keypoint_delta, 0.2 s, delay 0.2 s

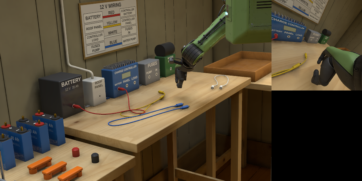R 162 470 1731, -16 97 19, -4 -20 98, 13, tips 17 28 106, 17 67 108, 7 44 74, -10 40 66. Base. Camera 530, -2 27 96, 100 6 0

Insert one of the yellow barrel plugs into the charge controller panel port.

R498500500501501496501500505t500500500i500500500m500500500r500500500 B500500458
